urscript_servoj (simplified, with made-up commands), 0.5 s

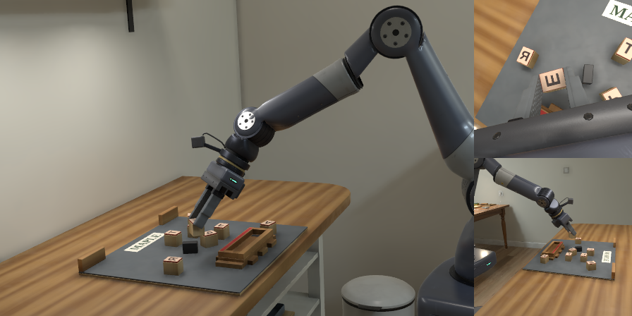R joints -21 35 82 35 35 -55, 580 278 97, 36 49 -80, 80 -60 -1, 31. Torso joints 385. Camera -229 1290 485, 56 -81 -20, -83 -56 -5
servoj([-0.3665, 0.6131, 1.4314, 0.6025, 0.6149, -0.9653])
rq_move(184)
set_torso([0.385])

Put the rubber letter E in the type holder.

servoj([-0.2395, 0.6344, 1.3971, 0.7454, 1.0992, -1.7068])
rq_move(208)
